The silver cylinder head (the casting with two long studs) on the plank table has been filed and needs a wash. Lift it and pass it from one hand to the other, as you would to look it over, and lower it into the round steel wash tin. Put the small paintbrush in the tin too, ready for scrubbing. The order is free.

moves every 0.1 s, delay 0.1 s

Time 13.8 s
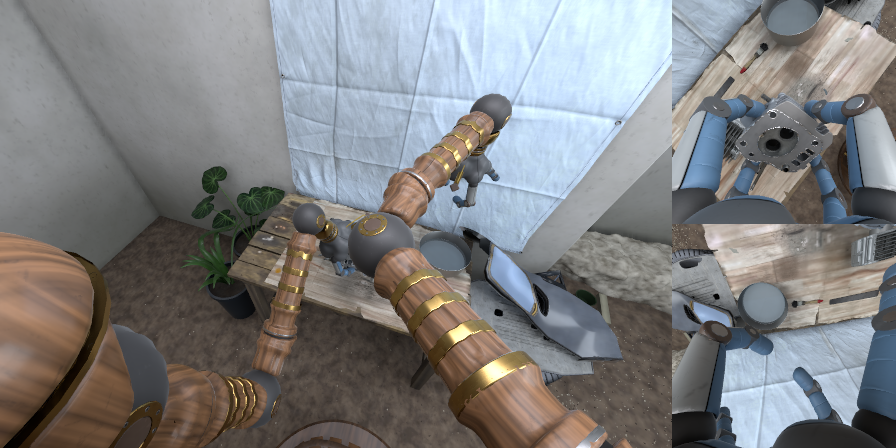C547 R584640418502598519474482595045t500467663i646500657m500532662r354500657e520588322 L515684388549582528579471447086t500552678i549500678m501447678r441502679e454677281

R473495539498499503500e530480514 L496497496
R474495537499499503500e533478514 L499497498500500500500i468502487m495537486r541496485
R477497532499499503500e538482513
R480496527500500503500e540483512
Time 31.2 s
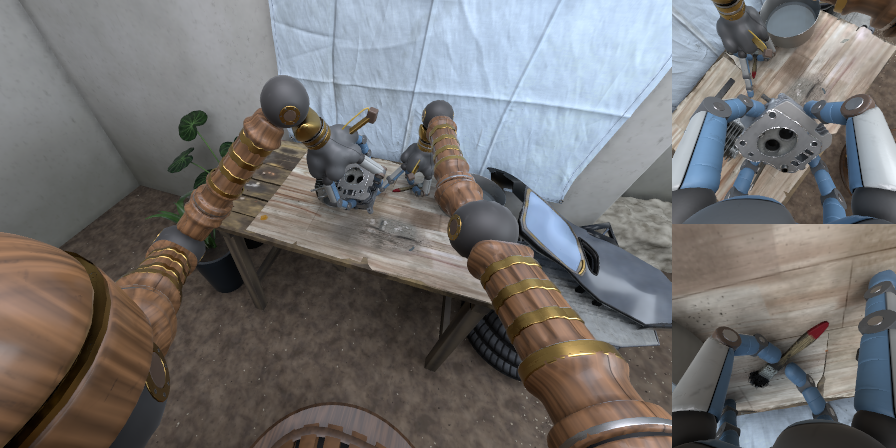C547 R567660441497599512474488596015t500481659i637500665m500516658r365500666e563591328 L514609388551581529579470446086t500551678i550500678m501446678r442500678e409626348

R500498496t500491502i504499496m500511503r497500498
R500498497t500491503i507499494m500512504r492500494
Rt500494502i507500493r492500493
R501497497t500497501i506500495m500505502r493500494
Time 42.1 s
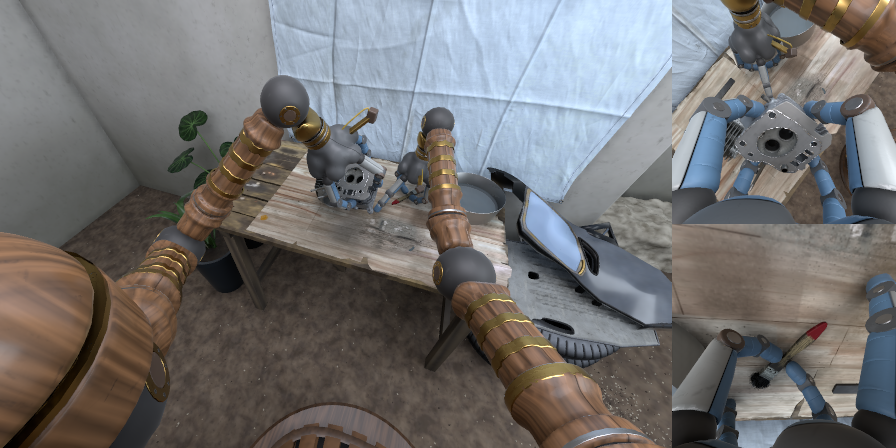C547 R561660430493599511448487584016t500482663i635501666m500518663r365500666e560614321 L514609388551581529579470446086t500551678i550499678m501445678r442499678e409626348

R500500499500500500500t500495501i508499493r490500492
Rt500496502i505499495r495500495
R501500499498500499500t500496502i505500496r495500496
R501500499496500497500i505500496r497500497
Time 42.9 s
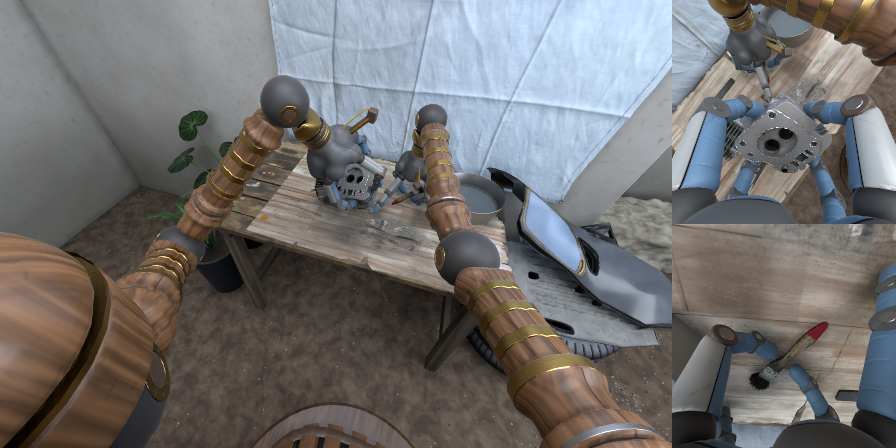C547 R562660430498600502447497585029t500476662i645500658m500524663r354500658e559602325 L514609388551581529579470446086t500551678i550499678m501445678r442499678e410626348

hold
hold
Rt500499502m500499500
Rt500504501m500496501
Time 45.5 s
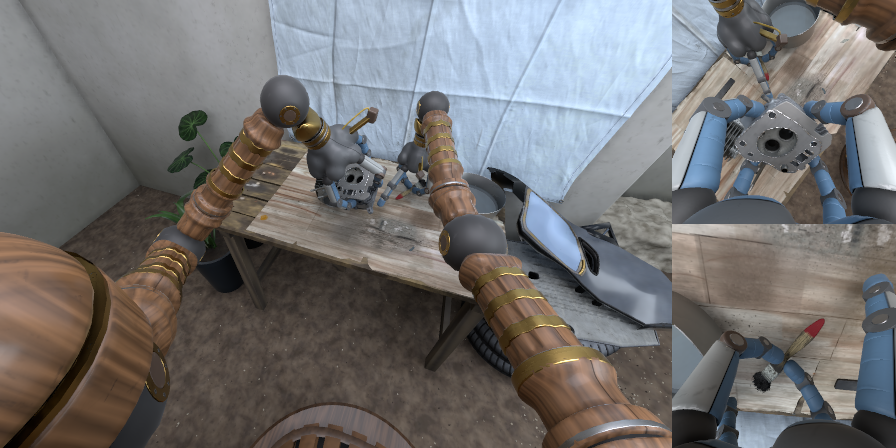C547 R564650431500600500447500585007t500486663i632500668m500513662r368500668e561594328 L514609388551581529579470446086t500551678i550499678m501445678r442499678e409626348

R515453501502504500500t500502499
R521457499505508501500m500499500
R525468497508511502500
R525480495509514502500
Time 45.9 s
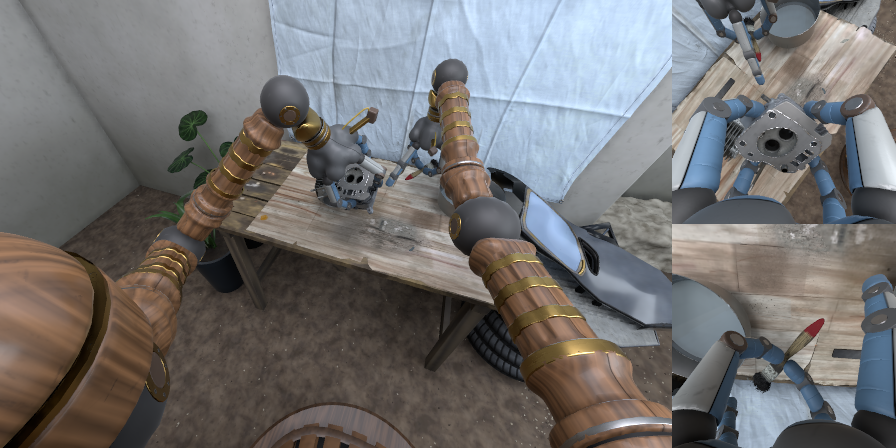C547 R571631432499600506454494589007t500487663i632500669m500513662r368500668e565592328 L514609388551581529579470446086t500551678i550499678m501445678r442499678e409626348

R525488494510515501500m500498499
R525491494510515501500
R526493494510515502500
R528496495510514502500e503522492
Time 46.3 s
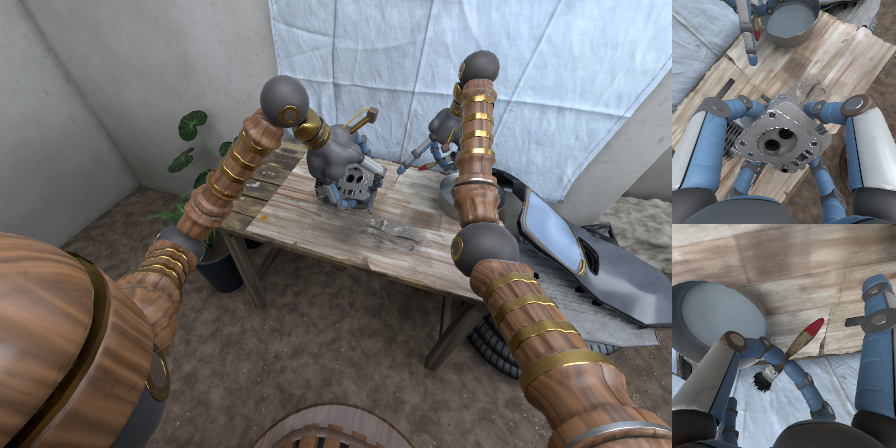C547 R582625431500598521475479595007t500487663i632500669m500513662r368500668e567606324 L514609388551581529579470446086t500551678i550499678m501445678r442499678e409626348

R529499495510514501500
R529501496510515501500
R530504497510515502500
R530507498510515502500
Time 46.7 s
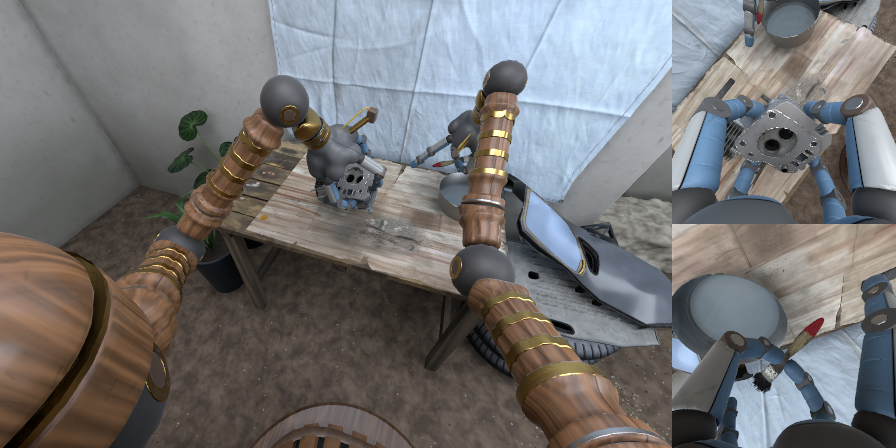C547 R595625430504593536498464593007t500487663i632500669m500513662r368500668e569616319 L514609388551581529579470446086t500551678i550499678m501445678r442499678e409626348

R529507498509514501500
R525506498508512501500
R519504498507509500500
R514503498505506500500
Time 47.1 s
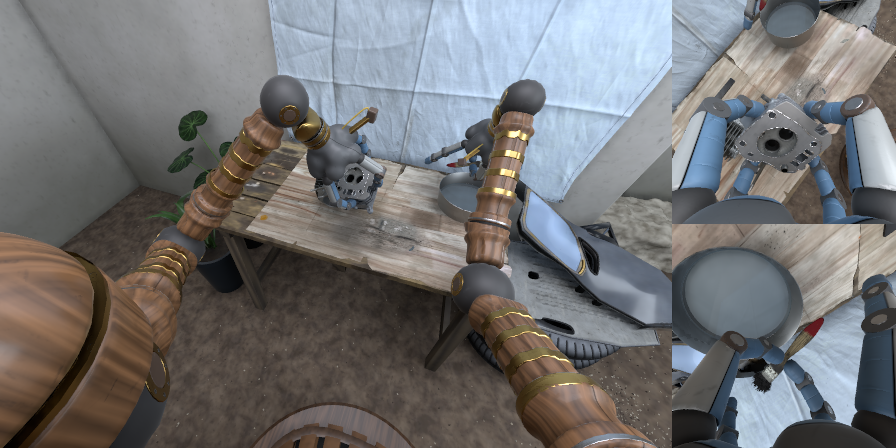C547 R606628430509589545515454587007t500487663i632500669m500513662r368500668e570622316 L513609388551581529579470446086t500551678i550499678m501445678r442499678e409626348

R508501498
R503500498501501500500
hold
hold
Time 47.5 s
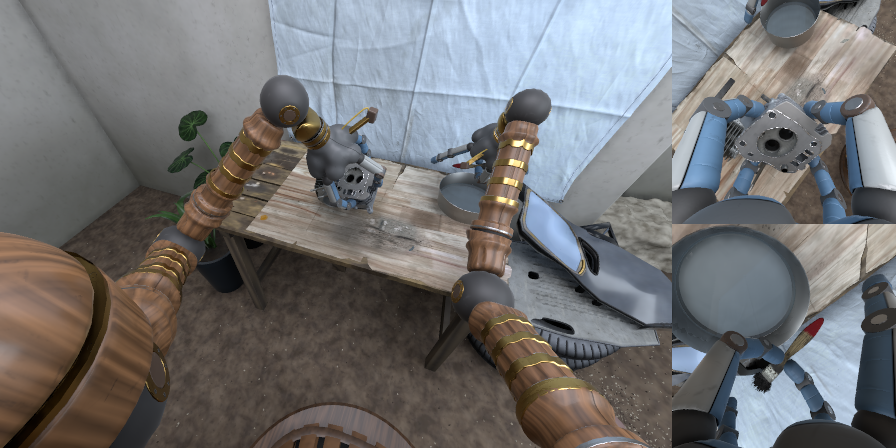C547 R610629430511586549520450584007t500487663i632500669m500513662r368500668e570625314 L513609388551581529579470446086t500551678i550499678m501445678r442499678e409626348

Rt500502498m499499500
hold
R501499500
R501499501
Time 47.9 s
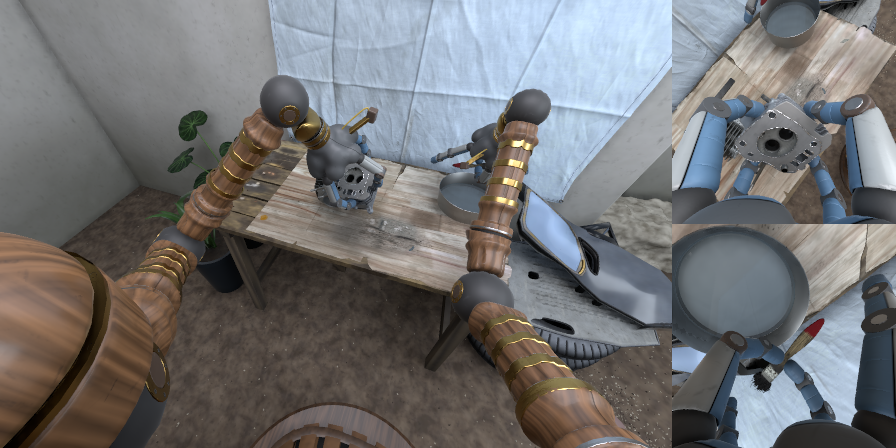C547 R610629430511586549520450584007t500487663i632500669m500513662r368500668e570625314 L514609388551581529579470446086t500551678i550499678m501445678r442499678e409626348

hold
hold
R500507499
R500516498
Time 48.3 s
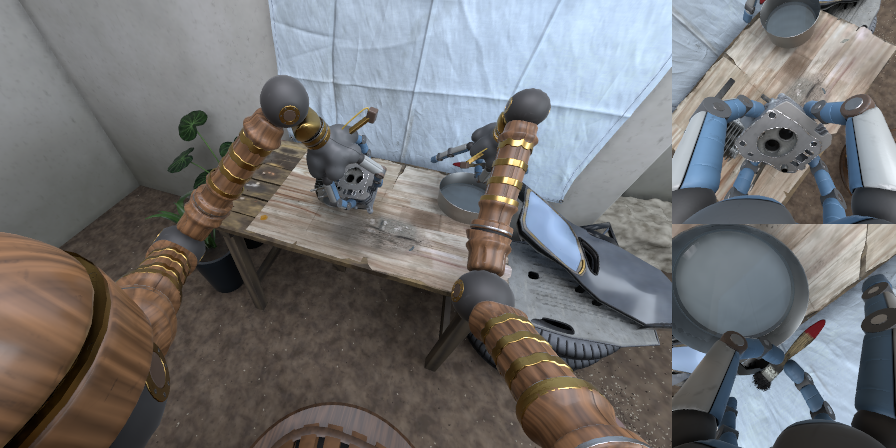C547 R610629431512586549520450584007t500487662i632500669m500514663r368500668e570625314 L513609388551581529579470446086t500551678i550499678m501445678r442499678e409626348

R501525498
R501530498
R501532498
R500528499
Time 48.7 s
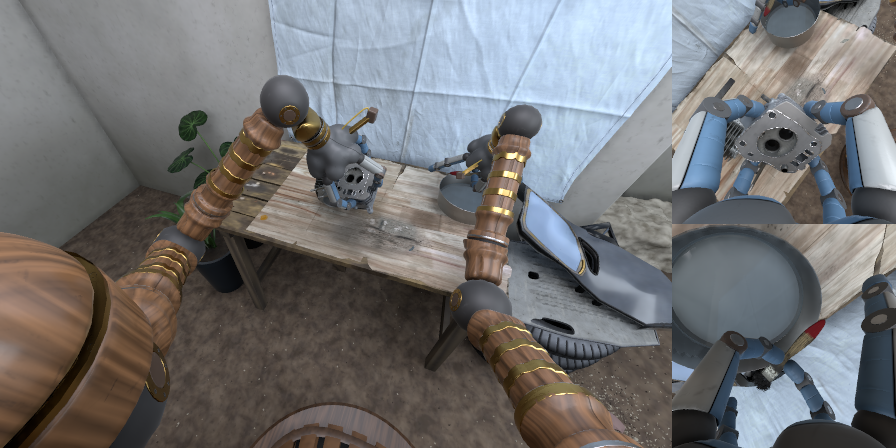C547 R610640430511587549520450584007t500487663i632500669m500514663r368500668e570630311 L514609388551581529579470446086t500551678i550499678m501445678r442499678e409626348

R500522499
R500515499 Lt499480493i478502493r541487485
R500511498
R500508499
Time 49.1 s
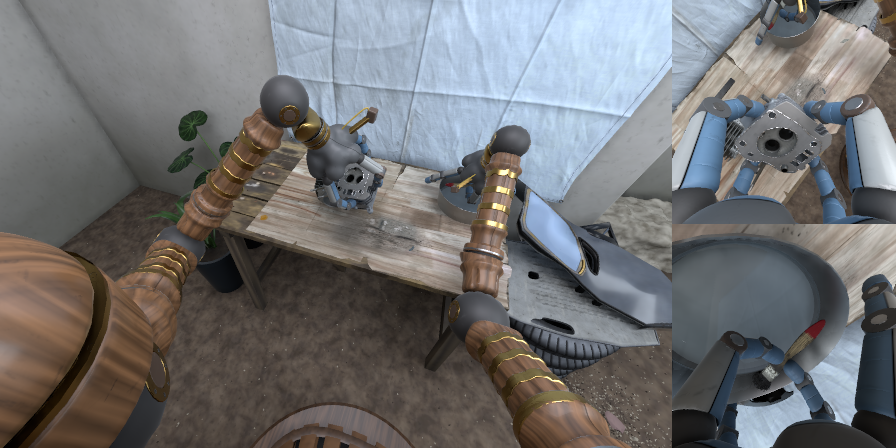C547 R610650430511587549520450584007t500487663i632500669m500514663r368500668e569634308 L513609388551581529579470446086t500551678i550499678m501445678r442499678e409626348

R501504499t500502499m500497498
hold
hold
hold
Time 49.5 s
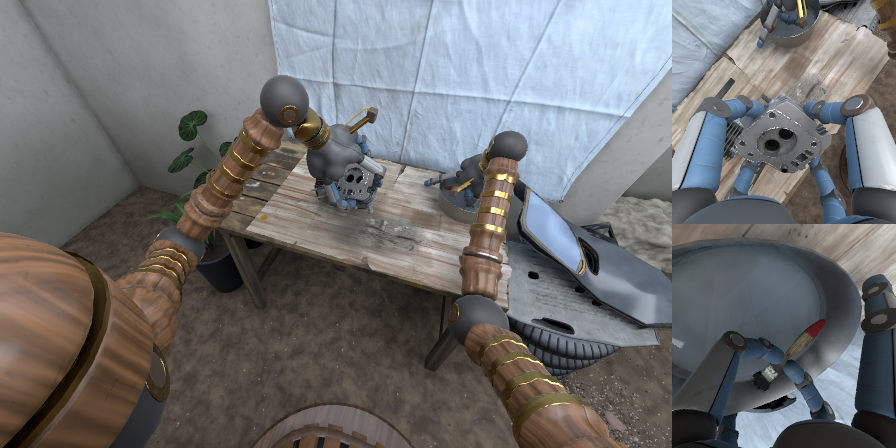C547 R610653430511586549520450584006t500487663i632500669m500513662r368500668e569635307 L513609388551581529579470446086t500551678i549499678m501445678r441499679e409626348

R500499499t500501499i501500499m500498499r499500499
Rt500498499i506500495m500502500r493500496
Rt500494500i512500491m500506501r489500492
Rt500494500i513500490m500508501r488500491
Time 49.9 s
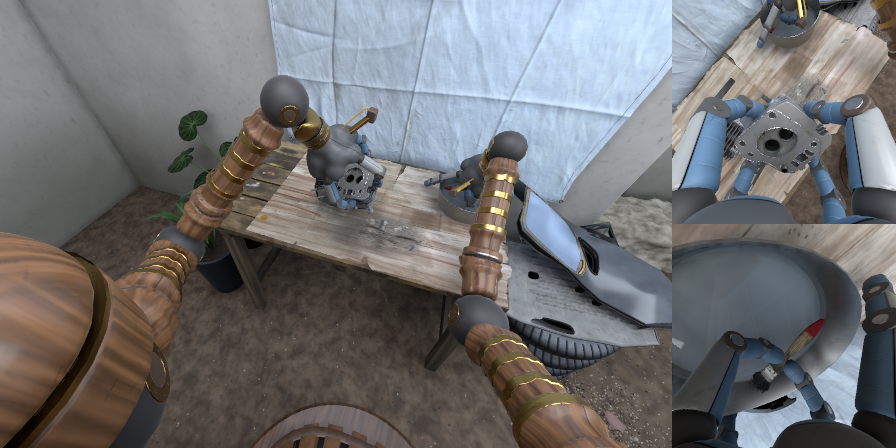C547 R610653430511586549520450584008t500486663i634500666m500513662r364500666e569635307 L513609388551581529579470446086t500551678i549499678m501445678r441499679e409626348

Rt500495500r493500494
Rr495500496
Rt500499500m500501500r497500497
hold
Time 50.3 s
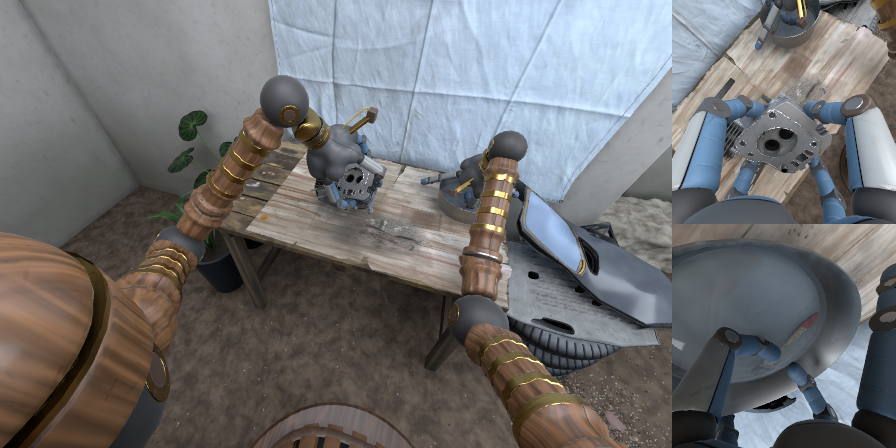C547 R610653430511586549520450584020t500480663i645500658m500520663r356500659e569635307 L514609388551581529579470446086t500551678i549499678m501445678r441499679e409626348

hold
Rr499500499
hold
hold
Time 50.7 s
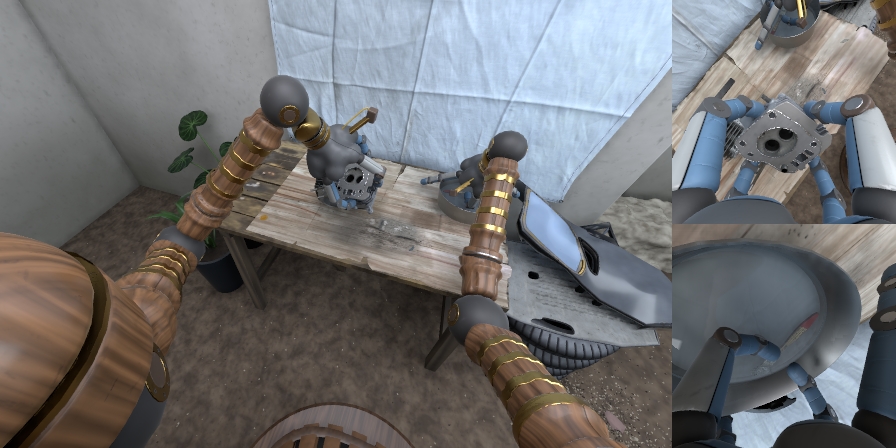C547 R610653430511586549520450584021t500480663i646500658m500520663r355500658e569635307 L514609388551581529579470446086t500551678i549499678m501445678r441499679e409626348

R500490499
R500479498
R500467497
R500459496
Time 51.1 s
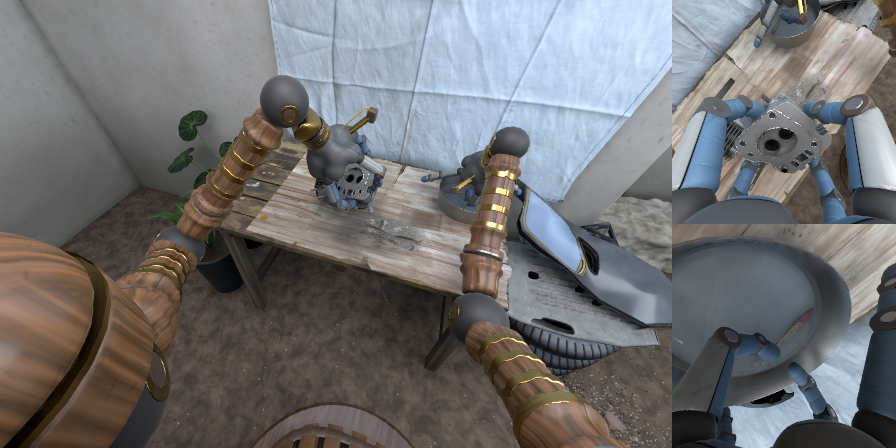C547 R610647430512586549520450584021t500480663i646500658m500520663r355500658e570633309 L513609388551581529579470446086t500551678i549499678m501445678r441499679e409626348

R499454490
R497452483
R496458480e496489507
R496466480
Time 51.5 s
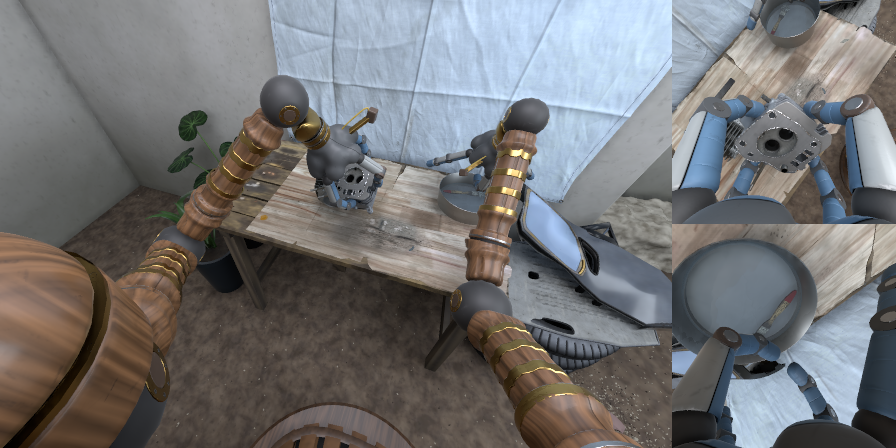C547 R609630426512586549520449584021t500480663i646500658m500520663r355500658e570629312 L514609388551581529579470446086t500551678i549499678m501445678r441499679e409626348

R497475484
R498484489
R499492495
hold
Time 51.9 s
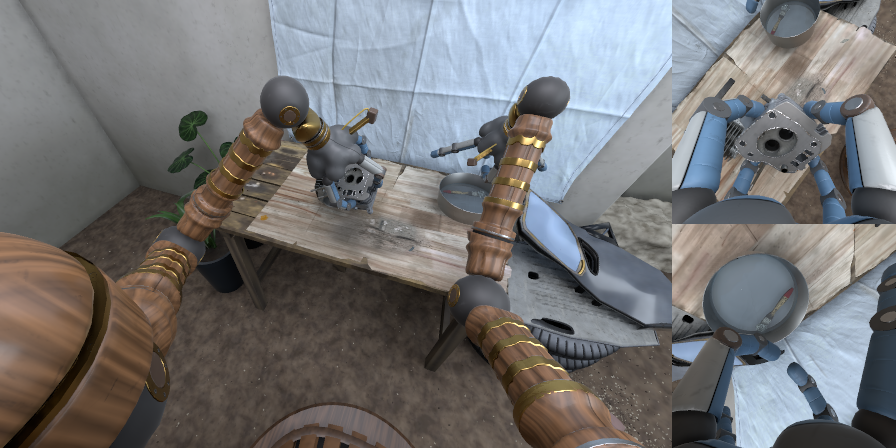C547 R608618419512586549520449584021t500480663i646500658m500520663r354500658e569626313 L514609388551581529579470446086t500551678i549499678m501445678r441499679e409626348

R500499499
hold
hold
Rt500494505i498500502m500506505r502500502
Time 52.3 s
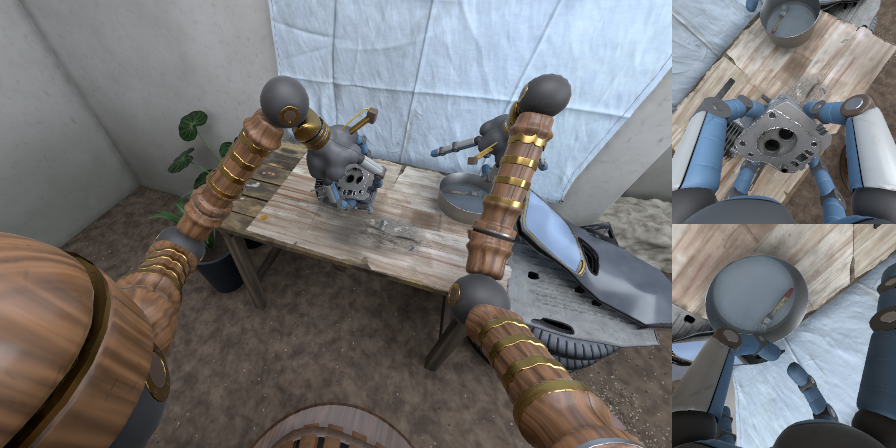C547 R607618419512586549520450584021t500480663i646500658m500520663r354500658e569626314 L514609388551581529579470446086t500551678i549499678m501445678r441499679e409626348

Rt500471516i488500509m500529516r512500509
Rt500442520i475500516m500557520r525500516
Rt500430512i469500518m500576512r532500518 Lt499481493i478501492r541488484
Rt500440501i475500513m500559502r525500513
